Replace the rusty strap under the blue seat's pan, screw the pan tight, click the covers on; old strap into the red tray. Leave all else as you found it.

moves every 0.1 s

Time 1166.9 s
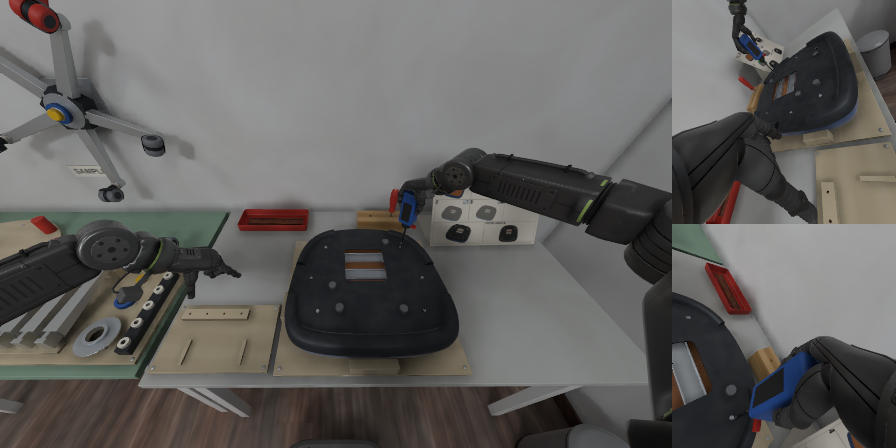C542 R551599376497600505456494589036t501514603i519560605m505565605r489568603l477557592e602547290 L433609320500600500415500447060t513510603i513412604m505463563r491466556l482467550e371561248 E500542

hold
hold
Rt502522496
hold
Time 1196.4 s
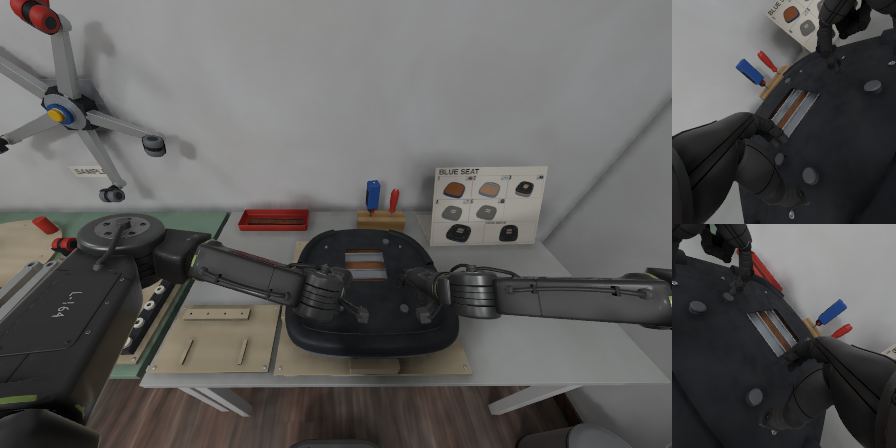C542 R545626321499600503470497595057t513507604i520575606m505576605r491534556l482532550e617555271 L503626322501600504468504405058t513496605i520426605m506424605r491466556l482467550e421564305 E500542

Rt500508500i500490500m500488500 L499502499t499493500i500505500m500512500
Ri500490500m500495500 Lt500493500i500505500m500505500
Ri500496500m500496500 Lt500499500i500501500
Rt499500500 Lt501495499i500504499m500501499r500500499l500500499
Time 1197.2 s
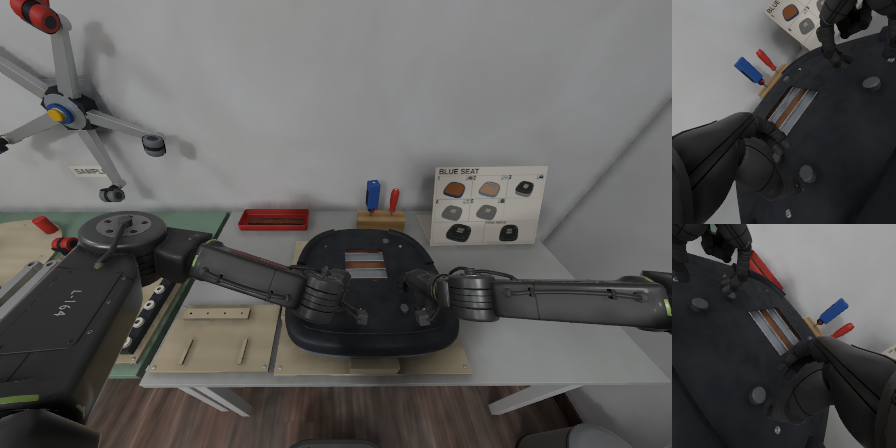C542 R544628321499600503470497595032t513518604i520563605m505562605r491534555l482532550e617556271 L502628322501600504468504405036t513485605i520436605m505436605r492466555l483467550e421564306 E500542

R498523499500500501500i500500501r500500501 L498523500t500501500e505500502
R498525499i500501500 L498524499499500500500i500499500
R498523499 L498522499
R499518499 L498518498
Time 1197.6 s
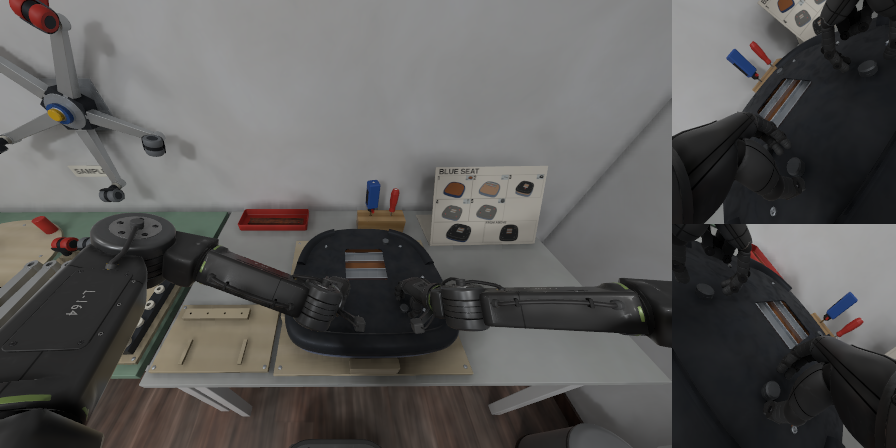C542 R544636321498600503470497595037t513515604i520564605m505564605r492533556l482532550e616560273 L502636322501600503469503405037t513485605i520436605m505435605r492466555l483467550e423565306 E500542

R499511498 L499511499
L499505499
hold
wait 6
Rt500506500i500495500m500495500 Lt500494500i500506500m500505500r499500500
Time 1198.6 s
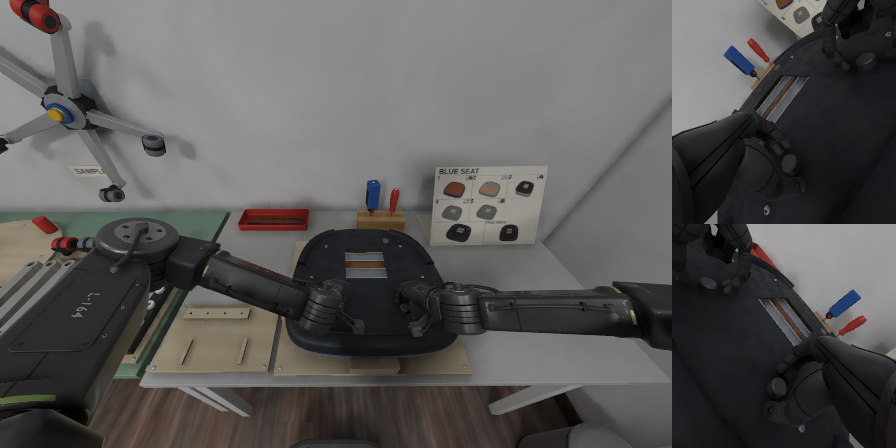C542 R544638321498600503470496595037t513515604i520564605m505564605r492533556l482532550e616561274 L502638322501600503469503405038t513486605i520435605m505435605r492466555l483467550e423567306 E500542

Rt500511500i500489500m500489500 Lt500489500i500511500m500511500
Rt500512500i500488500m500489500 Lt500488500i500512500m500512500
Rt500510500i500490500m500490500 Lt500494500i500506500m500506500
Rt500506499i499497499m500497499r500500499 Lt500492498i499504499m500503499r500500499l500500499
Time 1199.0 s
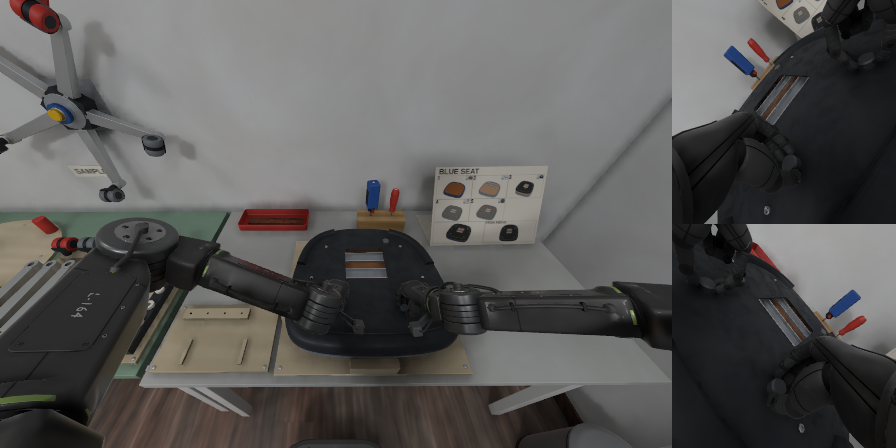C542 R544638321498600503470496595017t513524605i520553606m505554605r492533556l482532550e616561274 L502638322501600503469503405018t513476605i520446606m506445605r491466556l483467550e423567306 E500542

Rt502516494i499493497m499493497r500500498l500501498 Lt502481493i499508497m499507496r500500497l500500498
Rt503527488i498488495m499489494r500500497l500500498 Lt503472487i498513495m499513494
Rt503527488i498487495m499488494 Lt503473488i498514495m499513494l500500498
R500494499t503527488i497485494m500485493r500500498l501500498 L498494499t503474488i498515494m500515494r500500498l501500498
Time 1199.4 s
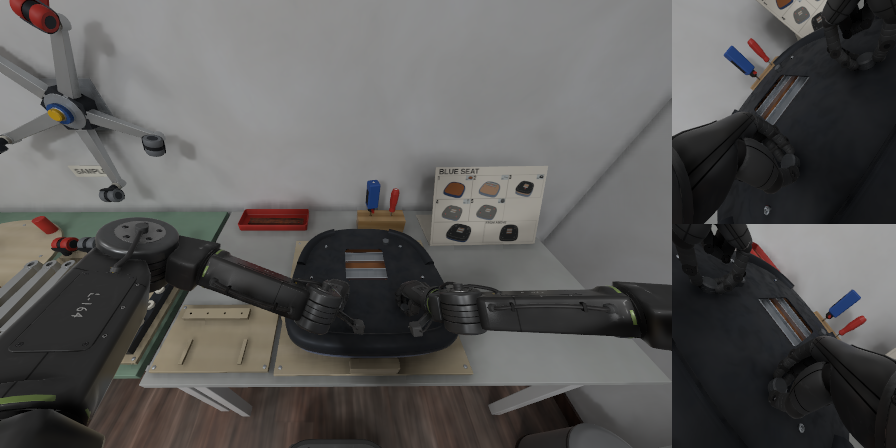C542 R544638321498600503470496595014t513527603i520553605m504554605r492533553l482533548e616561274 L502638322501600503469503405013t513472604i520447605m505445605r491466553l482467548e423567306 E500542

R502485499r500500498 L495484499r500500498
R510480499r500500498l501501498 L487480498r500500498l501500498
R522483498i498485495r500500498l500500498 L475483496m499515493r500500498l500500498e475487492
R530489498 L466490494e467487488
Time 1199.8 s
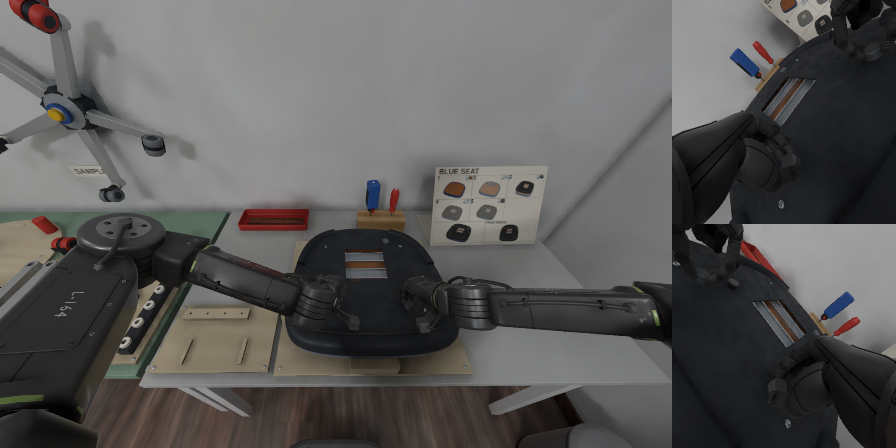C542 R547633321498600503470496595014t513527604i519553605m506554605r492533551l483533546e618559269 L498633322501600503469503405013t513473604i521448605m506446605r492466551l483467546e419564305 E500542

R534494498r500500498l500500498 L463495494r500500498l500500498
R528497498 L470497495
L482499496
R506499499m499486494r500501498l500501499 L492500498
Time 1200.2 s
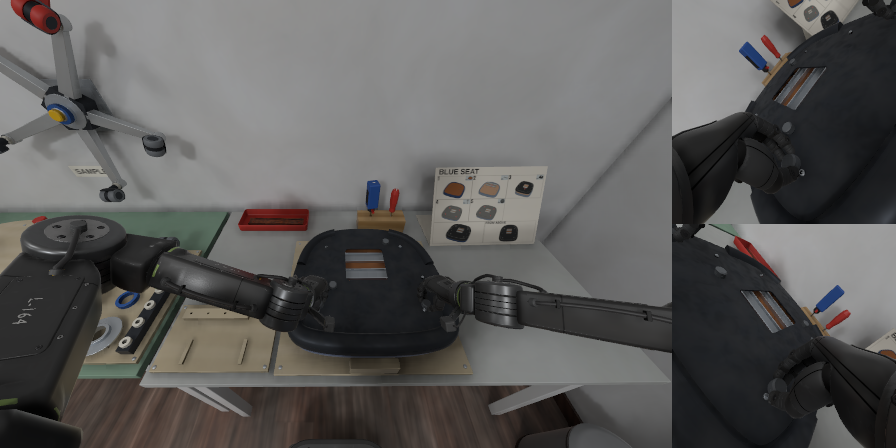C542 R557632321498600503470496595014t513527604i520552605m506553605r492533549l482533544e623558260 L488632321502600503469503405013t513473604i521448605m506446605r492466549l482467544e409562301 E500542

Lr500499499l500499499
hold
hold
R499506498 L500506499
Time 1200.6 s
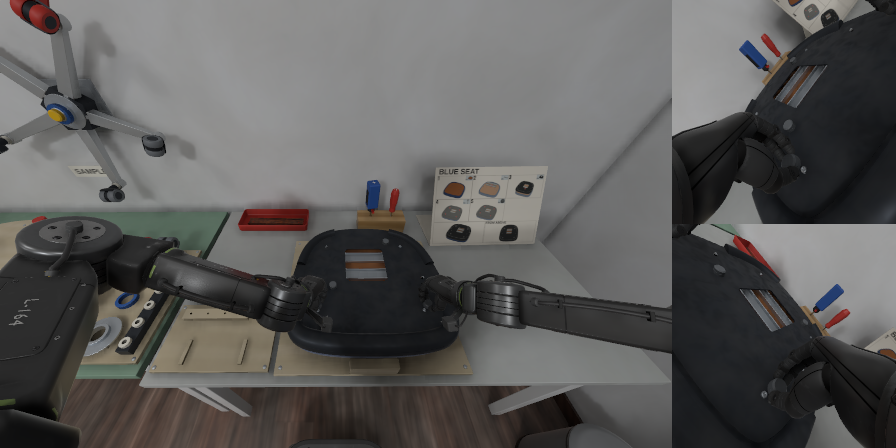C542 R557632321498600503470496595014t513527604i520552605m505553605r492534548l482534543e623557259 L487632321501600503469503405013t513472604i521448605m506446605r492466548l482466543e408562300 E500542

R500513498 L500513499t503474488r500499499l500499500
R500516499 L499516499
R500514499 L499514499
R499509500 L499509499
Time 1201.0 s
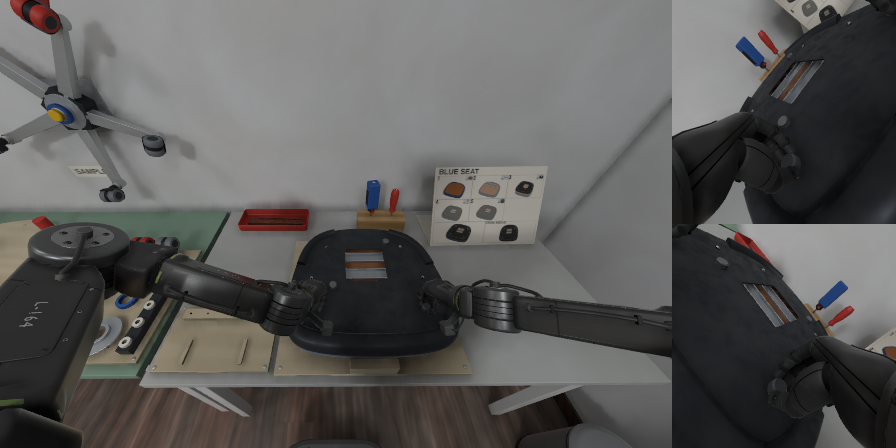C542 R558637320498600503470496595014t513527604i520552605m505553605r492534548l482534543e622559261 L487636321501600503469503405013t513473604i521448605m506446605r492465547l482465543e409565300 E500542

R499504500 L499505500
R498501500 L499502499
R498500499 L498501499
R499500498 L499500498
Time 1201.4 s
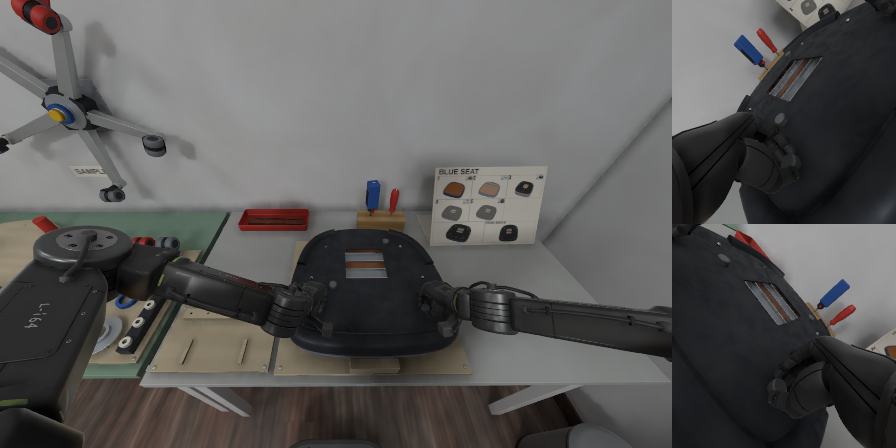C542 R557638321498600503470496595014t513527604i520552605m505553605r492534548l482534543e622560262 L487638321501600503469503405013t513473604i521448605m506446605r492465547l482465543e409566300 E500542

R500500497 L500500497
R501500498 L501500498
R501500499 L501500499
L500500500
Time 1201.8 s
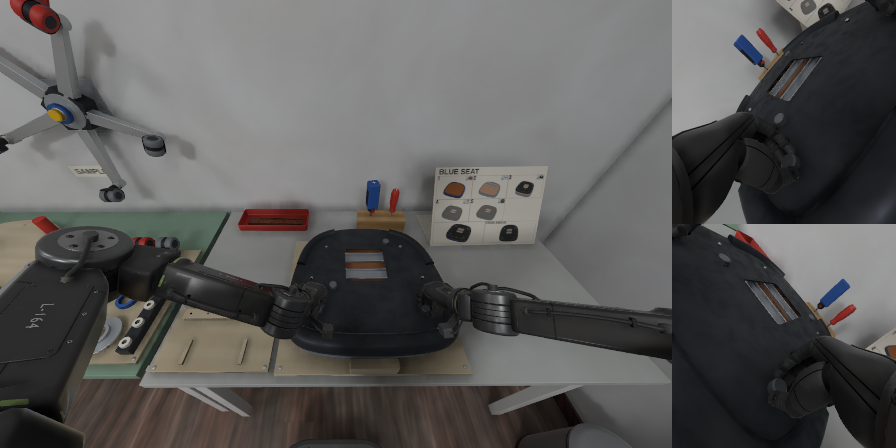C542 R558638320498600503470496595014t513527604i520552605m505553605r492534548l482534543e622560261 L488638320501600503469503405013t513473604i521448605m506446605r492465547l482465543e409566300 E500542

R499501499t502527487r500501499l500501500 L499501500
R499504499 L499504499e502500501
R499507499 L499507499
R500510499 L499510499
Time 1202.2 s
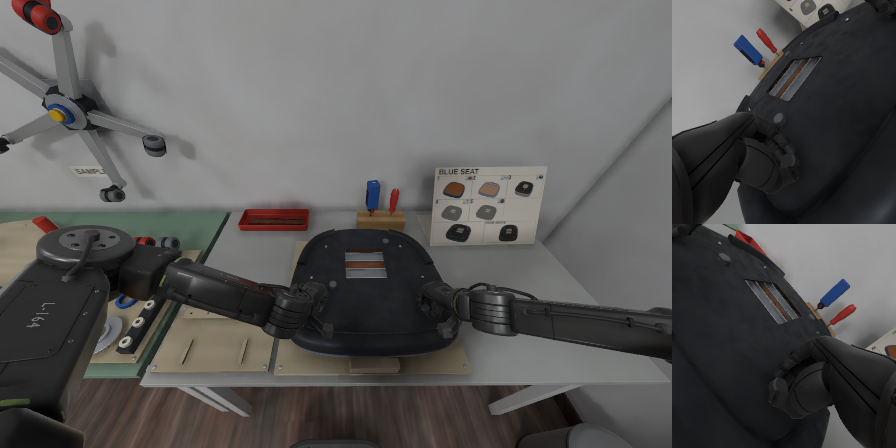C542 R558638321498600504470496595013t513527604i520552605m505554605r492535547l482535543e622560262 L488638321501600503468504405013t513473604i521448605m506446605r492465547l482465543e409566301 E500542

R500512500 L499512499
R500512500 L499512499
L499510500t503473487i497513495m499514494r499499500
R500506500 L499506500
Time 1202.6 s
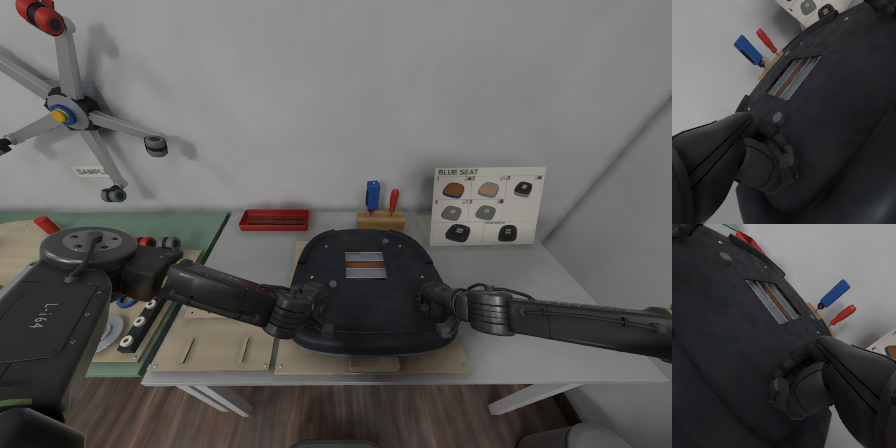C542 R558639322498600504470495595013t512527603i520552605m505554605r492535547l482535543e622561264 L488639322502600504469504405013t513472603i521448604m505445604r491464547l482465543e410567302 E500542

R501502500 L499502500
R500498500 L499498500
R500495499 L499494500
R500495499
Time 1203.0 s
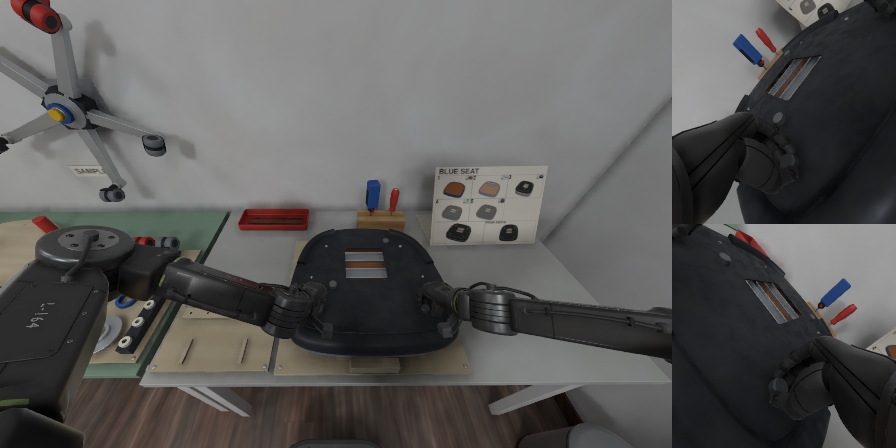C542 R557638320498600503470496595014t513527603i520552605m505554605r492535547l482535543e622560261 L488638321501600503468503405013t513472604i521448605m505445604r491464547l482465543e409566300 E500542

hold
hold
L499496499
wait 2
Rt501514495i499492497m500493497r500501500 Lt501486495i498507498m500507497
Rt500499500i500499500m500499500r500500499 Lt500499500i500501500m500501500
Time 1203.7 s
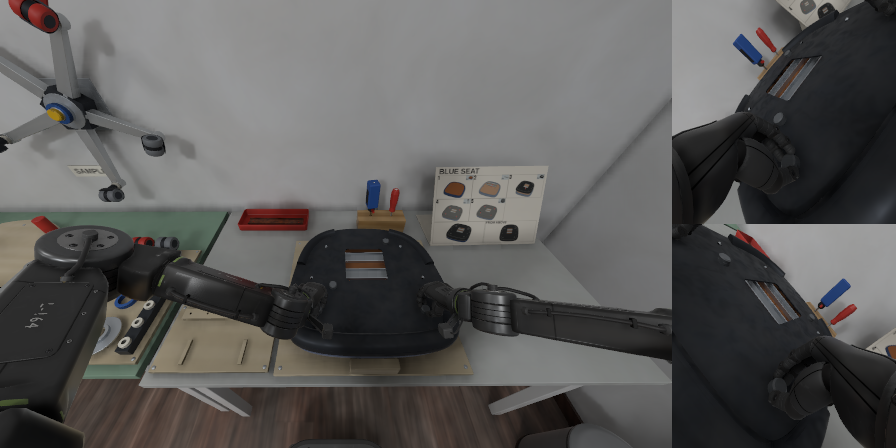C542 R557638320498600503470497595014t513526603i520553605m505554605r492535547l482535543e622560260 L488638320501600503469503405014t513473604i521447605m505445605r491464547l482465543e409566300 E500542

R500496499i500501500m500501500r500499500 Lt500501500i500499500m500499500
Rt500499500i499502500m500502500r500499500 Lt500501500i500499500m500498500
Rt500499500i499502500m500502500 L499498499t500501499i500498499m500498499
Rt500498500i500502500m500503500 Lt500502500i500497500m500497500
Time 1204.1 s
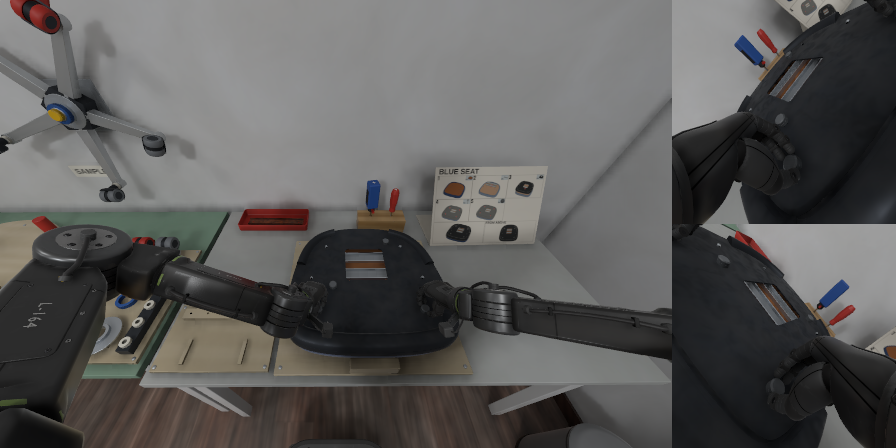C542 R558637320498600503470496595019t513524604i520556606m505556605r492535547l482535543e623560261 L488637321501600503469503405018t513475604i521445605m505443605r491464547l482465543e409565300 E500542

Rt500492501i500509500m500508500r500500502l500499502 Lt500510500i500491500m500492500r500500501l500501502
Rt500491501r500499505 Lt500510501i499492501r501503503
R499500499t500492501r500499504l500498505 Lr500502505l501502505
Rl500499503 Lt500504500i499497500r500501503l500501503
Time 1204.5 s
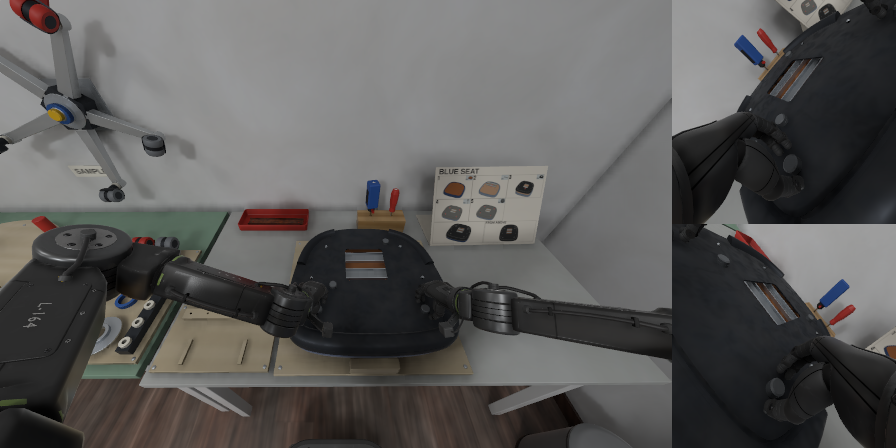C542 R558637320498600503470496595036t513516605i520564606m505564605r492534551l482533546e622560261 L488637321501600503469503405035t513484605i520437605m505436605r492466551l482467547e409565300 E500542

Rr499501503l500500503 Lt500502500r500500502l500500503
Rl500500501 Lr500500502l500500501
Rr500501503l500500501 Ll501500501
Rr500500502l501500501 Lr500500502l501500501
Lr500500502
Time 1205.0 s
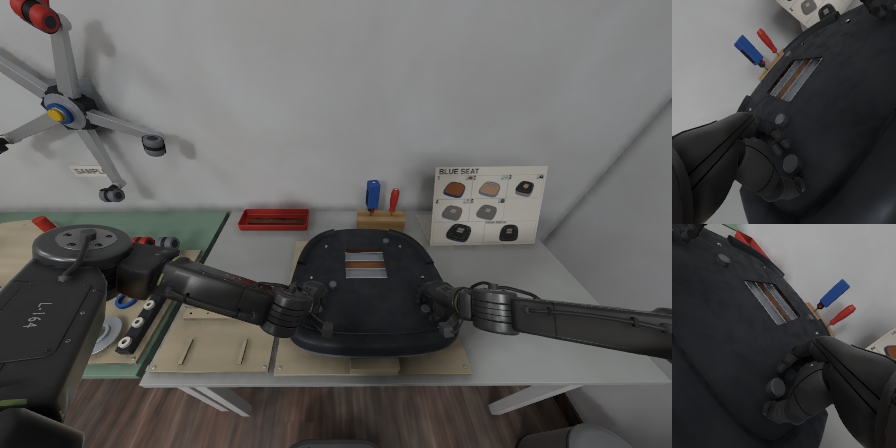C542 R558637320498600503470496595037t513514605i520564606m505564605r492534555l482533549e622560261 L488637321501600503469503405038t513486604i520436605m505435605r492466554l482467549e409565300 E500542

Ll500500501
Rl500500501
Lr500500501
R499492499 L499497499
R499480500l500499501 L499493499
R496474510 L499487499e499489501
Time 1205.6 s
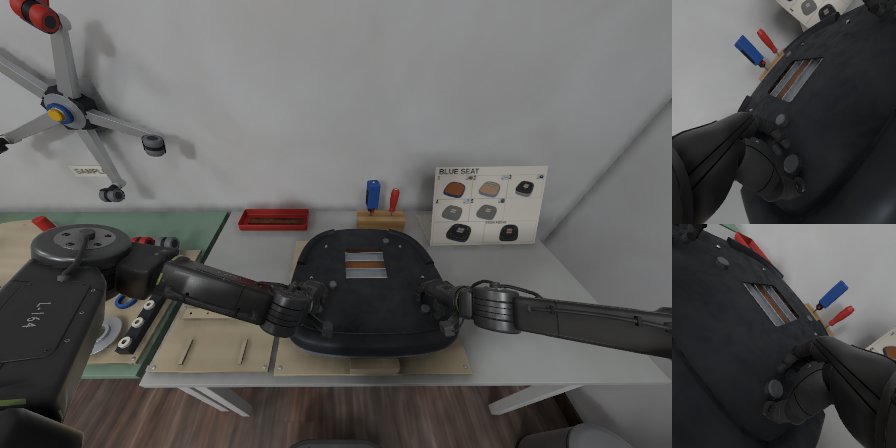C542 R557635320498600503470496595037t513514605i520564606m505564605r491534555l482533550e623559260 L487637320501600503469503405038t513486604i520436605m505435605r492466556l482467550e409565300 E500542

R492475527 L500482499
R487482545 L501480503
R484489558 L504481509
R482494563e471492550 L508484516
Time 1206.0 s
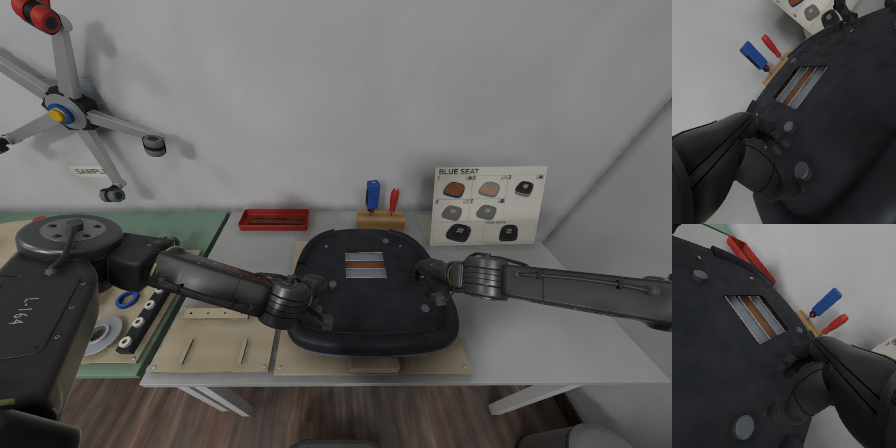C542 R554629333498600503470497595037t513514605i520564606m505564605r491534555l482532551e619556269 L488631322501600503469503405038t513486604i520436605m505435605r492466556l482467550e409561301 E500542

R482495565501500499500e465491550 L512489521
R482495564e461492549 L514493525
R482495565 L515494526
R482496565 L514495526
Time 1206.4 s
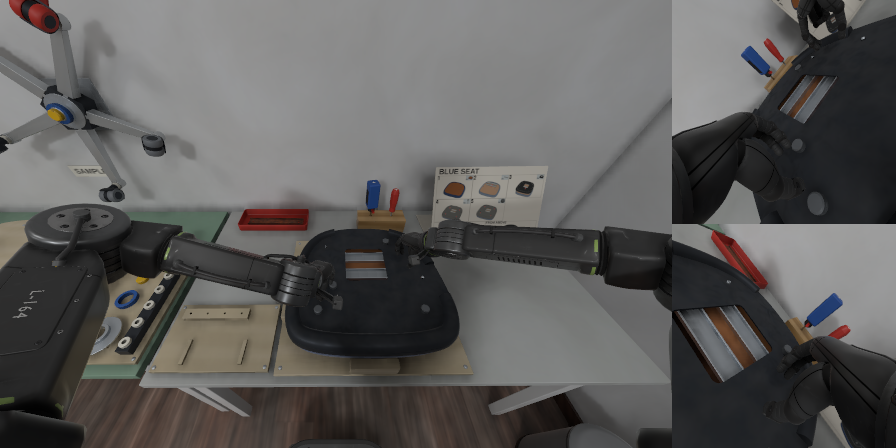C542 R549627356499600502469497595037t513514605i520564606m505564605r491534555l482532551e607553285 L493628330501600503469503405038t513486604i520436605m505435605r492466556l482467550e413558303 E500542

R481496565 L512495524
R483496559 L510496520
R485496550e458504529 L508497515e511497504
R489497536 L506498510e508497504
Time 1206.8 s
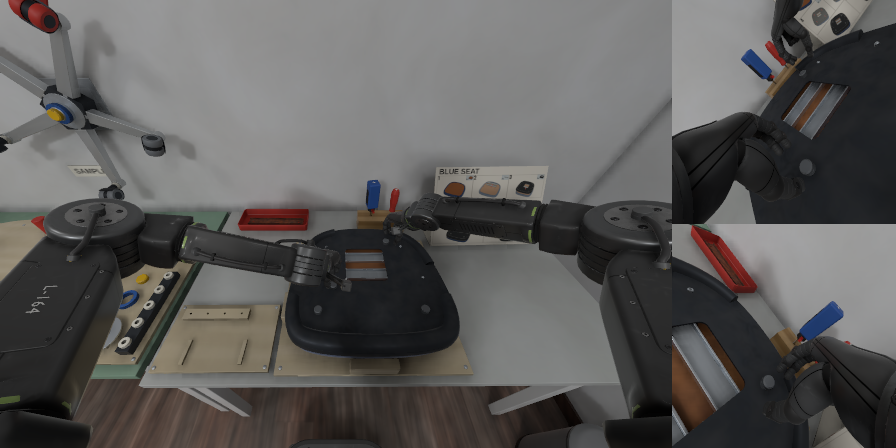C542 R543627376499600502469498595037t513514605i520564606m505564605r491534555l482532551e592554297 L497627337501600502469503405038t513486604i520436605m505435605r492466556l482467550e418558304 E500542

R494498519e480503512
L501499501501499500500
L500498499
R500500499
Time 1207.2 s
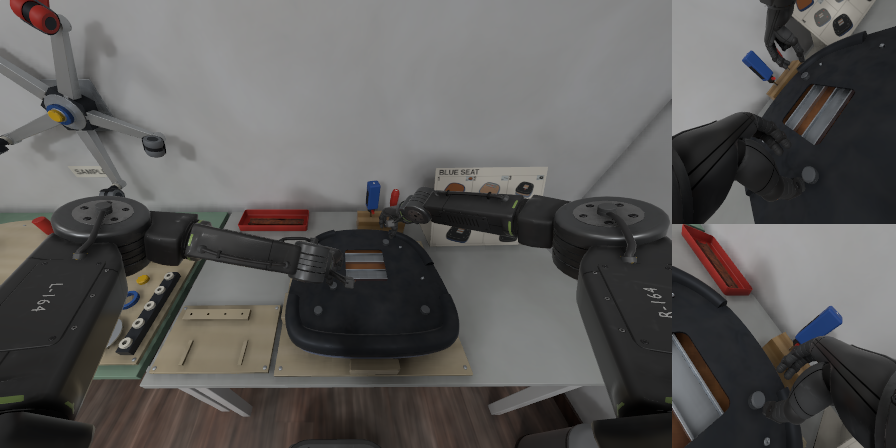C542 R542627382499600503470497595037t513514605i520564606m505564605r491534555l482532551e588555300 L498627339501600503469503405038t513486604i520436605m505435605r492466556l482467550e419557305 E500542

hold
R500501499 L499501499
R500508498 L499509499
R501517497 L499517499500501500500
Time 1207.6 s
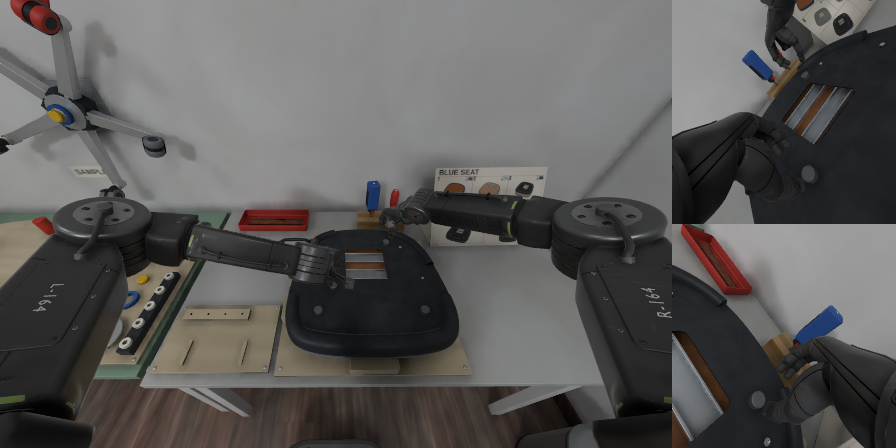C542 R542628382499600504470496595037t513514605i520564606m505564605r491534555l482532551e588555300 L498628339501600503469503405038t513486604i520436605m505435605r492466556l482467550e419558305 E500542

R501523497 L499523499
R501526497 L499525499
R500523498500499500500 L499523499
R500519498 L499519498
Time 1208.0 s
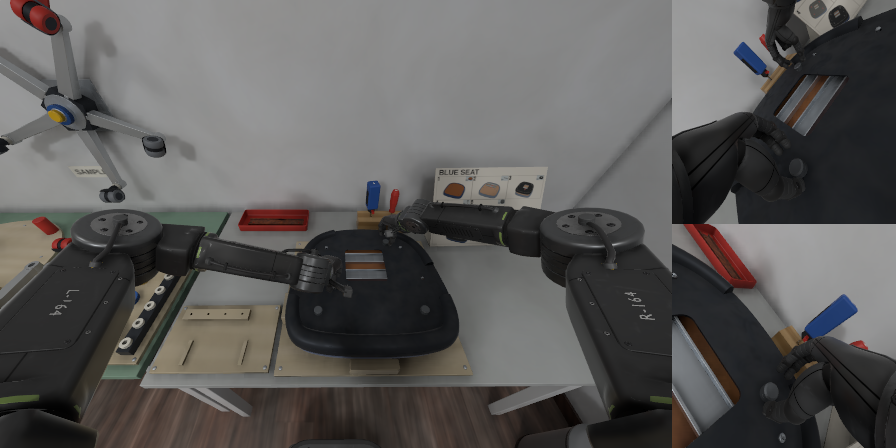C542 R542636381499600503469497595037t513514605i520564606m505564605r491534555l482532551e586560300 L497636339501600503468503405038t513486604i520436605m505435605r492466556l482467550e420563305 E500542

R500511498 L499512498
hold
hold
hold
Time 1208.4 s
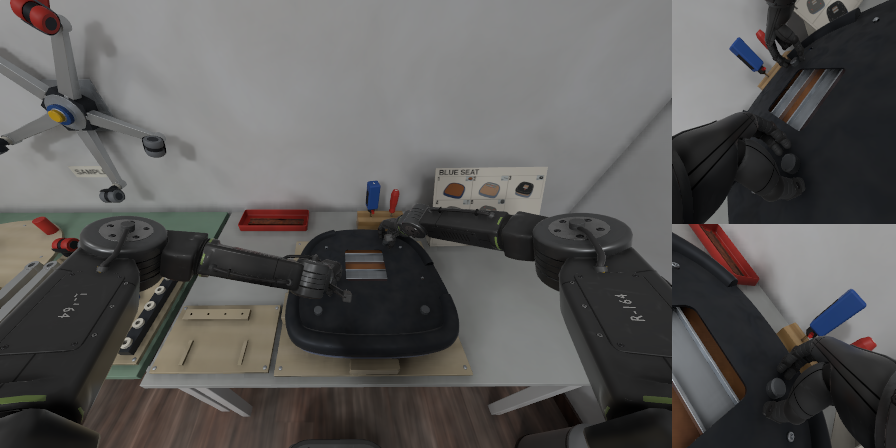C542 R542639381499600503469497595037t513514605i520564606m505564605r491534555l482532551e586562300 L497639339501600503468503405038t513486604i520436605m505435605r492466556l482467550e420566305 E500542

hold
Rt500506500i500494500m500494500 Lt500494500i500505500m500505500
Rt500512500i500488500m500489500 Lt500489500i500511500m500510500
Rt500513500i500487500m500488500 Lt500488500i500511500m500511500
Rt500504499i500497499m500498499l501500499 Li500508500m500508500
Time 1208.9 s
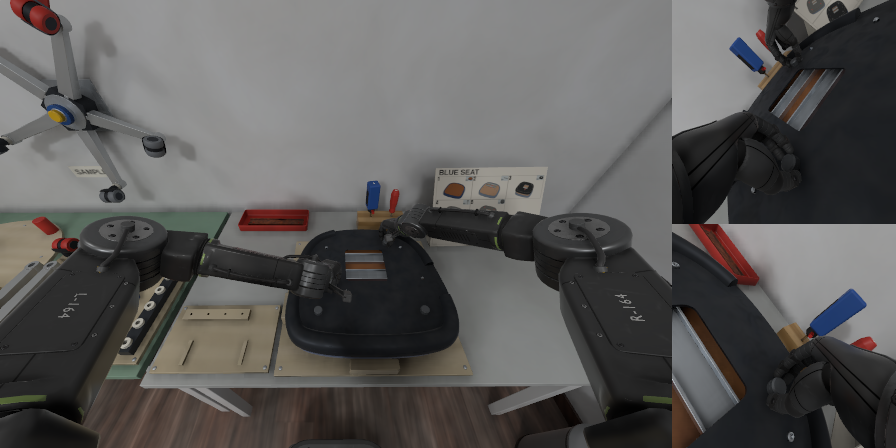C542 R542639381499600503469497595018t513524605i520554606m505554606r491534555l482532551e586562300 L497639339501600503468503405018t513476605i520445605m505445605r492466556l482467550e420566305 E500542

Rt501513496i499494498m500494498r500500499l501501498 Lt500493498i499503499m500503499r500500499
Rt502523491i498489496m499490495r500500497l501500498 Lt502483494i499507498m500507497r500500498l500500498
Rt503529487i498484495m499485494l501500498 Lt503473487i498512495m500512494
Rl500500498 Lt503473488i498514495m500513494r500500497l501500498
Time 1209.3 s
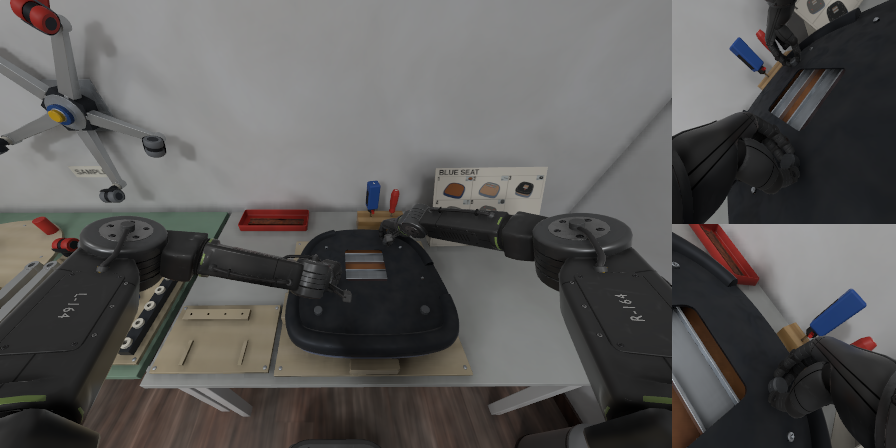C542 R542639381499600503469497595014t513527604i520553605m505553605r492534553l483533548e586562300 L497639339501600503468503405014t513472603i520446605m505445605r492466554l482467548e420566305 E500542

R500494498i498484494r500500498 L500494501i498515494m500515493l501499498
R502485498m500486493r500500498l500500498 L499484503r500500498e500487502
R508480495r500500498l501500498e509488497 L498479511r500500498l500500498
R519482491m500485493r500500498e517486491 L496483523t503474488i497513495r500500498l500500498
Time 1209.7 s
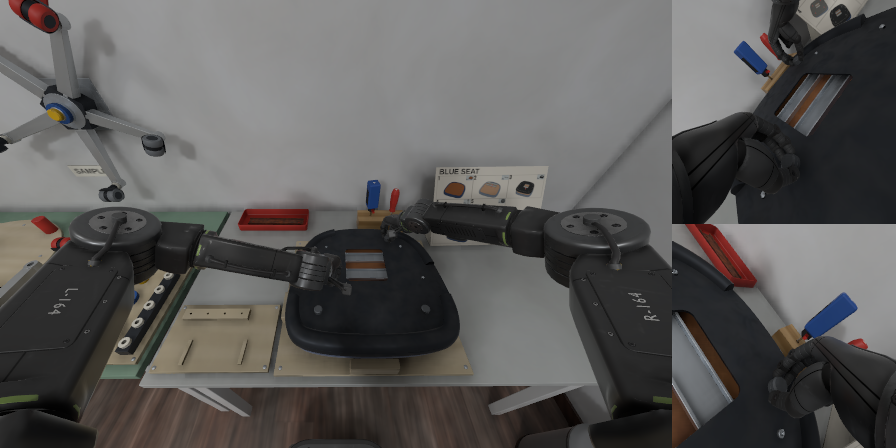C542 R544634381499600503469496595013t513527604i521553605m505553605r492534551l482533546e588559300 L497634341501600503468503405014t513473604i521448604m507446605r492466551l482466546e420562305 E500542

R527488488r500500498l500501498 L494489535
R530494487 L493495542r500500498l500500498
R525497489 L493497544
Rr500501498l500501499 L492498544
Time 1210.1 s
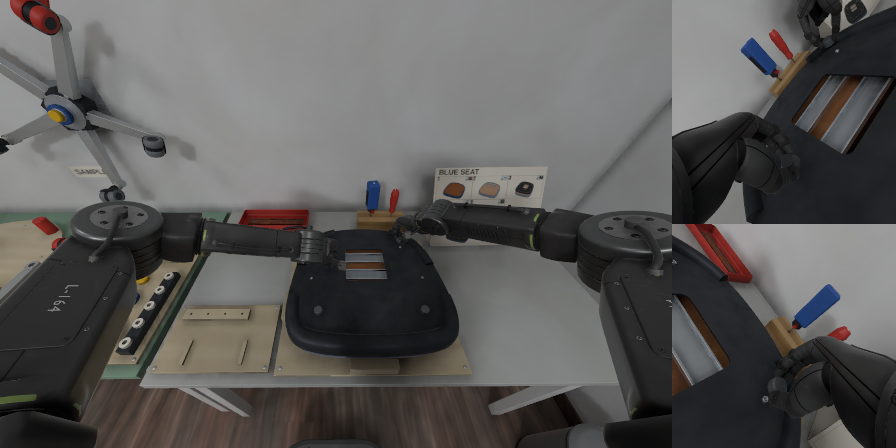C542 R553633377499600504469496595014t513527604i521553605m506553605r492534549l482534544e595557295 L495633355501600503468503405014t513473604i521447604m507446605r492466549l482466544e421560306 E500542

L492498544m498515493r500499499l500499499
L492499544
L492499542e518501505
L493498539
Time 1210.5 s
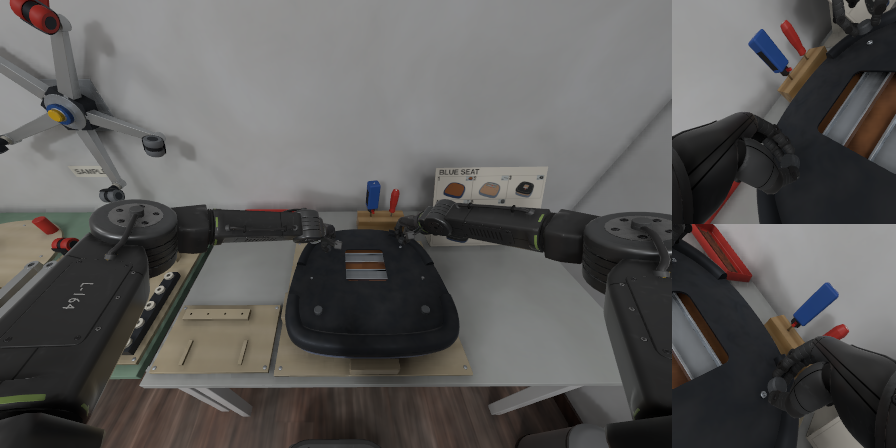C542 R554632377499600503469497595014t513527604i521553605m506553605r492535547l482535543e596557294 L493633370501600502468503405013t513473604i521447604m505446605r492466548l482465543e426560307 E500542

R500499498t504527487r500501499l500501499 L494497530r500499499
L496498517
L498499506
hold
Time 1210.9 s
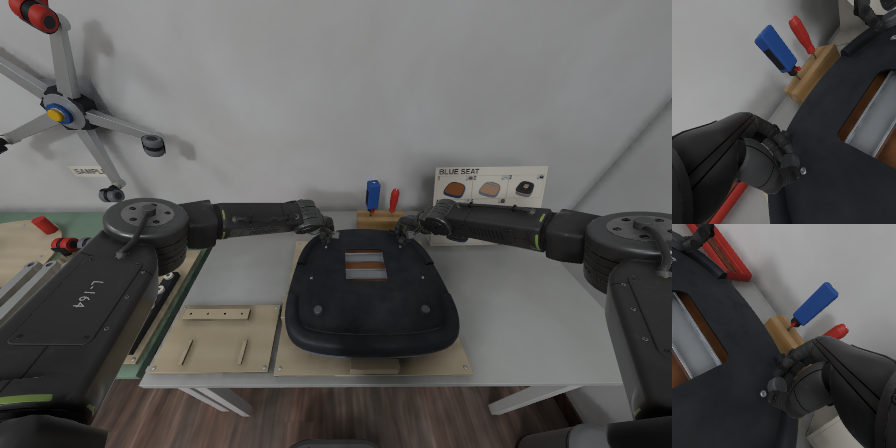C542 R554632377499600503469497595014t513527604i521553605m506553605r492536547l482536543e596556294 L492632377501600503468503405013t513473604i521447604m505446605r492465547l482465543e429560308 E500542

L499499499501500500500
hold
hold
R499506498 L499507498
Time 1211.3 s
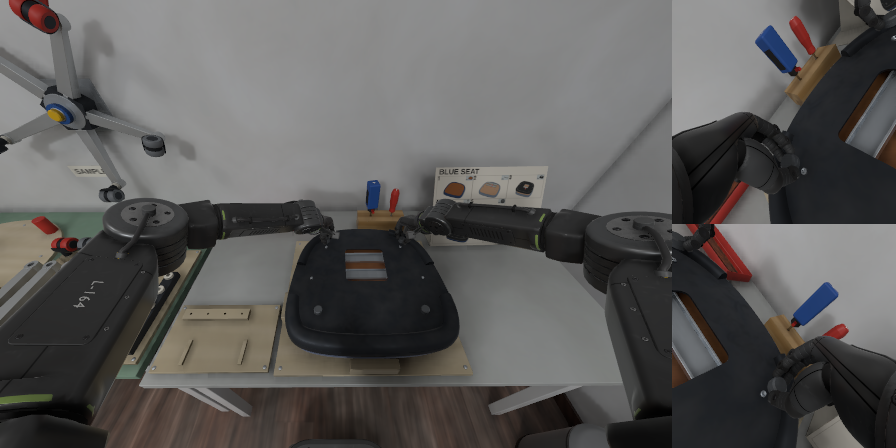C542 R554632377499600503469497595014t513527604i521553605m506553605r492536547l482536543e596556294 L492632377501600503468504405013t513473604i521447604m505446605r492465547l482465543e429560308 E500542

R499513497 L499514497
R499516497 L499517497
R499513497 L499515497
R499508498 L499509499
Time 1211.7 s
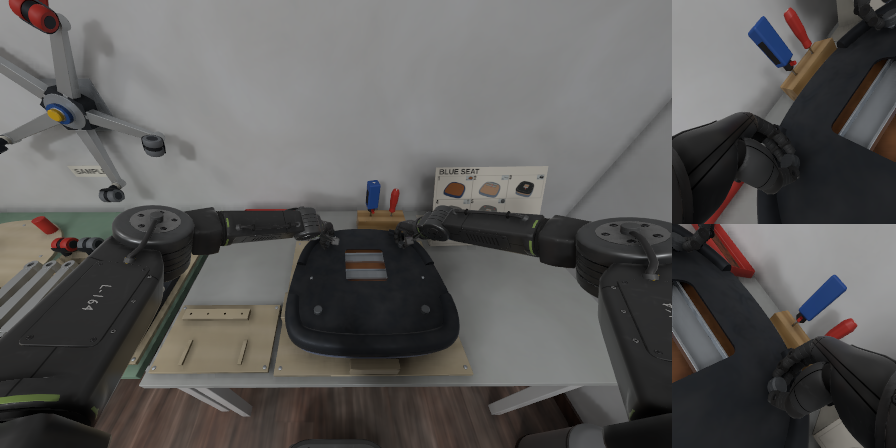C542 R554637376499600503469497595014t513527604i521553605m506553605r492536547l482536542e596559295 L492637376501600503468504405013t513473604i521447604m505446605r492465547l482465543e430563308 E500542

R499503499 L499504500
R498501499 L498501499
R498500498 L498501497
R498500497
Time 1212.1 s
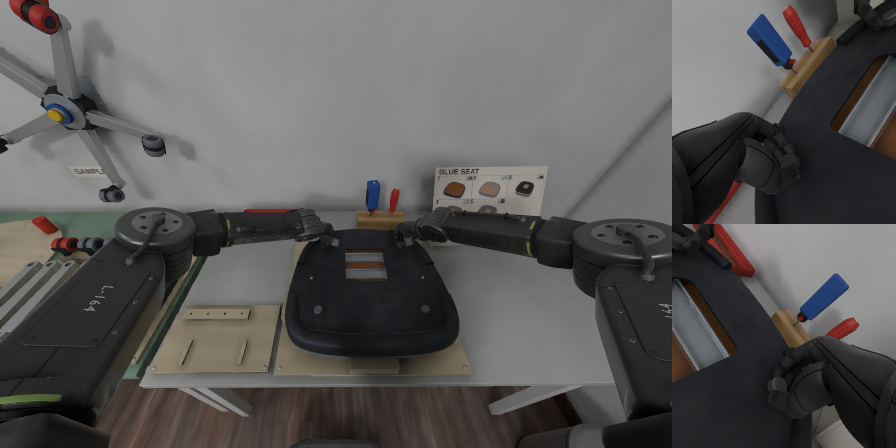C542 R554638376499600503469497595014t513527604i521553605m506553605r492536547l482536542e595560295 L491638376501600504468504405013t513473604i521447604m505446605r492465547l482465543e430564308 E500542

R500500496 L500501497
R501500497 L501500498
R501500498t505527488
R500500499 L500500499
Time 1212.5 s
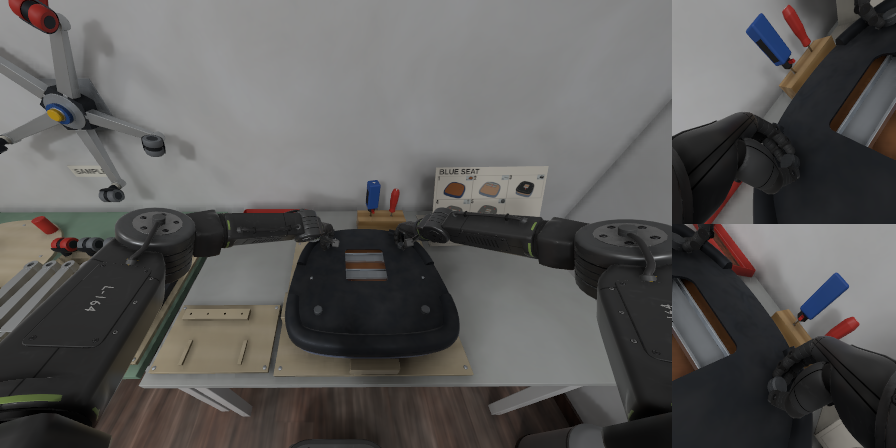C542 R554638376499600503469496595014t514527604i521553605m506553605r492536547l482536542e596560294 L492639376501600504468504405013t513473604i521447604m505446605r492465547l482465543e430564308 E500542

R499501499 L499500499
R498503498e494501505 L499503499
R498506498 L499507499
R499509498 L499510499e505505500
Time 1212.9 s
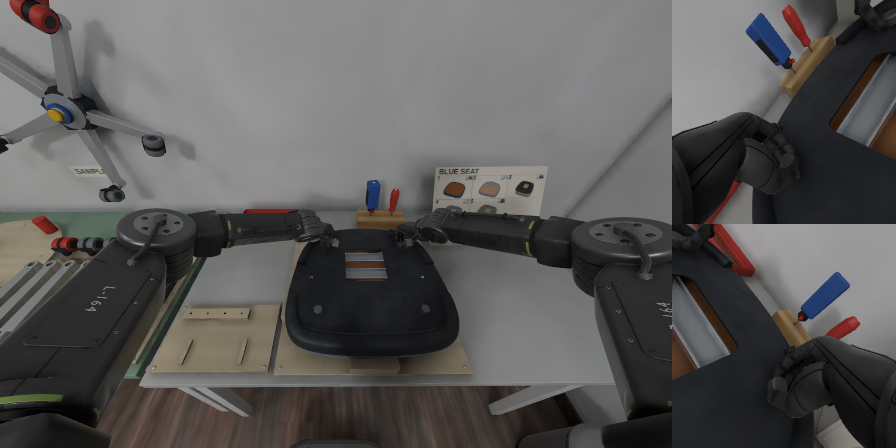C542 R554639377499600504469496595013t515527604i521553605m506553605r492536547l482536542e595560296 L492639377501600504468504405013t513473604i521448604m505446604r492465547l482465543e431565308 E500542

R499511498 L499512499
R499511499 L499512499
Lt503474488m499513495r499499499
R499507499t502528487i496486494m498487494 L499507499
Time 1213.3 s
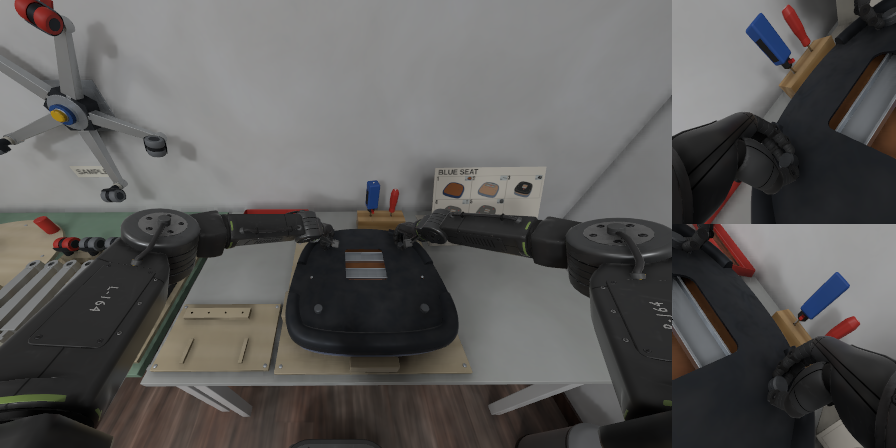C542 R554639378499600504469496595013t515527604i521553605m506553604r492536547l482536542e594561298 L492639378501600504468504405013t513472603i521447604m504446604r491464547l482465543e432565310 E500542

R499503499 L500503500
R500498499 L499498500
R500495499 L499495500
R500495499 L499495499
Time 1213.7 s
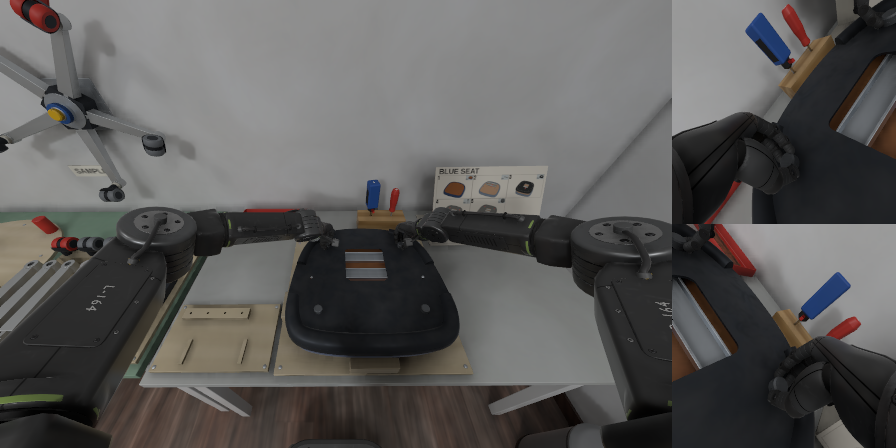C542 R554638376499600503469497595013t514527604i519553605m504553604r492536547l482536542e595559296 L492638376501600503468504405013t513472603i521447604m504446605r491464547l482465543e431564308 E500542

hold
hold
L499496499
hold
hold
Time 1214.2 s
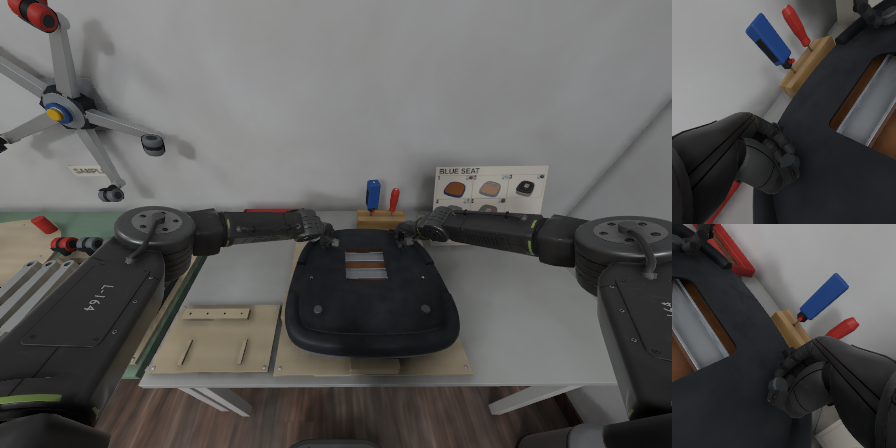C542 R554638376499600503469497595013t514527604i519554605m504553604r492536547l482536542e595559295 L491638376501600503468503405013t513472604i521447604m504446605r491464547l482465543e430564308 E500542

Rt501527487
hold
R499498497
hold
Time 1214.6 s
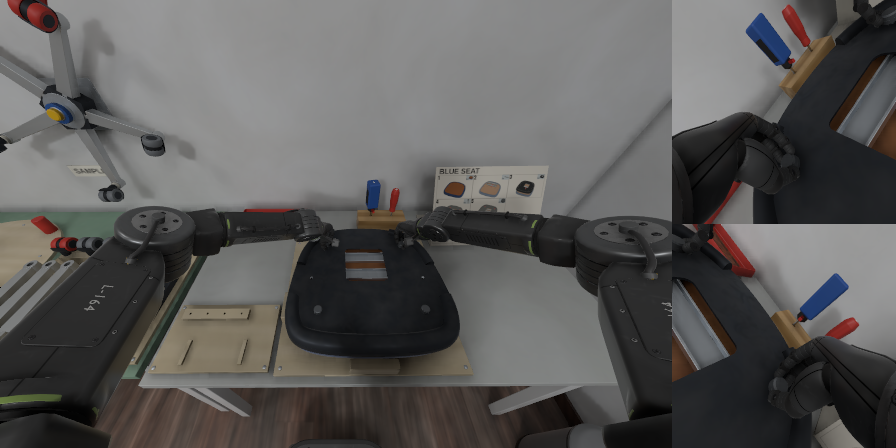C542 R554637376499600503469497595013t514527604i519553605m504553604r492536547l482536542e595559295 L491638376501600503468504405013t514472604i521447604m504446605r491464547l482465543e430564308 E500542

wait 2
Lt501479492i498510497m501510496
Lt500493498i499503499m500503499
Lt500501500i500499500m500499500
Li500499500m499499500
Lt500501500i500498500m500498500
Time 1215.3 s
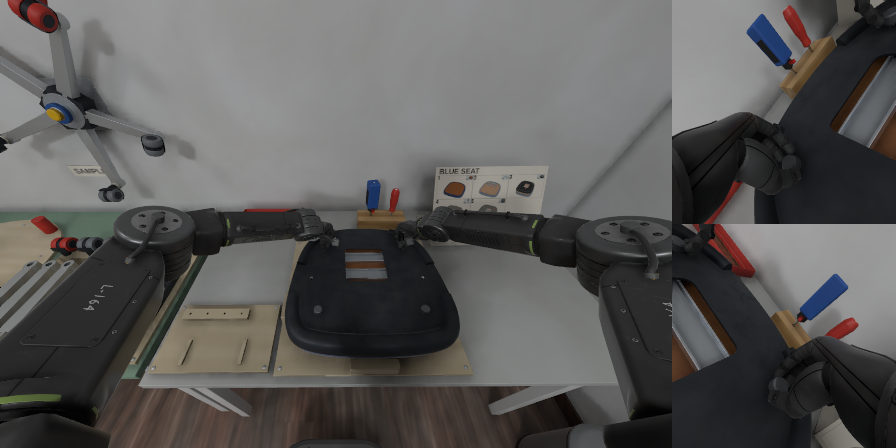C542 R554637376499600503469497595013t514527604i519553605m504553604r492536547l482536542e595559295 L491638376501600504468504405017t513475604i521446605m504445605r491464547l482465543e430564308 E500542

Lt500501500i500498500m500498500
Lt500507500i500494500m500494500r500501501l500500501
Lt500510500i500491500m500492500l500501503
Lt499509500i499493500m501493500r500502505
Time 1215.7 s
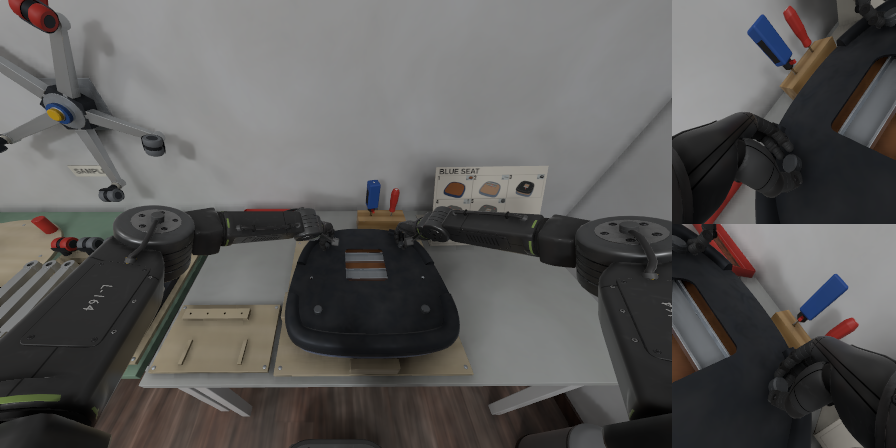C542 R554637376499600503469497595013t514527604i519553605m504553604r492536547l482536542e595559295 L491638376501600504468504405028t513480604i521440605m504440605r491465548l481465544e430563308 E500542

Lr500501504l501502504
Rt500527487i499485495 Ll500500503
Lr500500502
Ll500500501
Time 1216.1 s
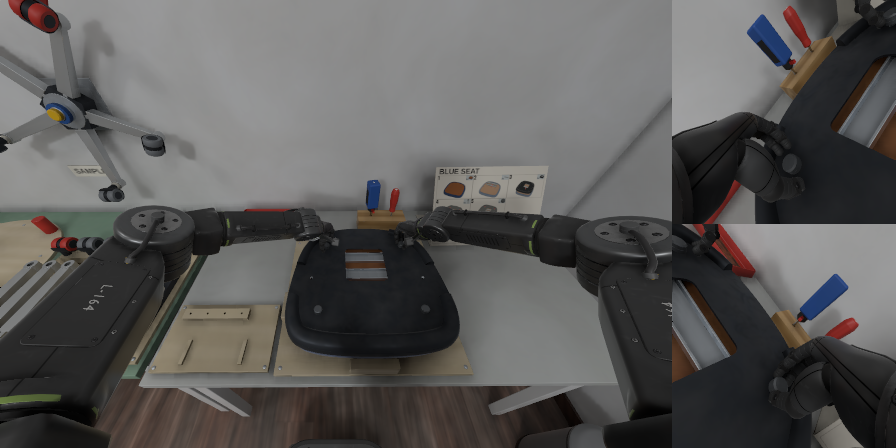C542 R554637376499600503469497595013t512527604i521553605m504553605r492536547l482536542e595559295 L491638376501600504468504405037t513485604i520436605m505436605r491466552l481466548e430563308 E500542

Lr500500502l501500501
hold
Rt505527488i497487495m501485493 Lr500500502l501500501
L499497498
